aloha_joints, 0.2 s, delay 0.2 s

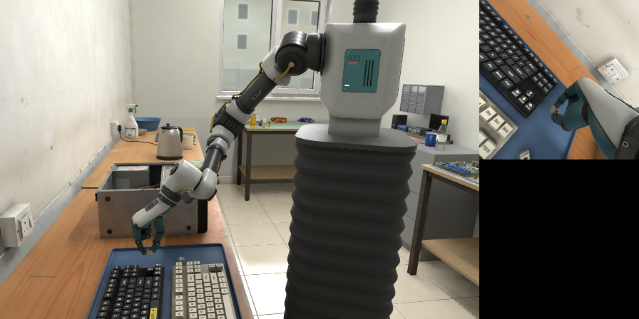R joints -31 42 98 -2 -51 79, 274 -517 56, 0 -1 -100, 63 -77 1, 2, tips 14 34 124, 17 58 125, 7 44 66, -10 41 59, -21 40 53. Torso joints 457. Base. Camera 1072 -59 529, -94 -25 -24, -26 97 3
[-0.540, 0.736, 1.709, -0.038, -0.886, 1.386, 0.03, 0.014, 0.034, 0.124, 0.017, 0.058, 0.125, 0.007, 0.044, 0.066, -0.010, 0.041, 0.059, -0.021, 0.040, 0.053, 0.457, 0.000, 0.000, 0.000]

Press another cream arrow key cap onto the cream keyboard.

[-0.724, 0.907, 1.799, 0.121, -0.507, 1.001, 0.00, 0.019, 0.054, 0.118, 0.020, 0.040, 0.118, 0.007, 0.044, 0.064, -0.010, 0.042, 0.056, -0.021, 0.041, 0.051, 0.457, 0.000, 0.000, 0.000]
